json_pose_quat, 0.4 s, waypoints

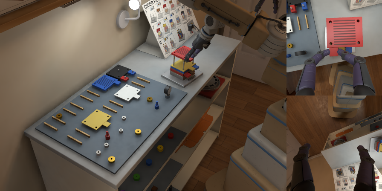R 387 -134 267, 0 0 -100, 0 100 0, 126, tips 0 -74 146, 0 74 147. L 417 270 136, 40 12 -91, 27 -96 -1, 16, tips 0 16 145, 0 -17 146. Base. Camera -502 1072 871, 67 -41 -62, -52 -86 0
{"right": {"position": [0.387, -0.134, 0.267], "rotation": [0.001, 0.000, -1.000, 0.001], "gripper": 0.126, "thumb": [0.000, -0.074, 0.146], "index": [0.000, 0.074, 0.147]}, "left": {"position": [0.417, 0.270, 0.136], "rotation": [0.033, -0.968, -0.133, -0.211], "gripper": 0.016, "thumb": [0.000, 0.016, 0.145], "index": [0.000, -0.017, 0.146]}, "base": [0.000, 0.000, 0.000]}

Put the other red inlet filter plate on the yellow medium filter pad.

{"left": {"position": [0.417, 0.270, 0.109], "gripper": 0.002, "thumb": [0.000, -0.020, 0.122], "index": [0.000, 0.034, 0.107]}}
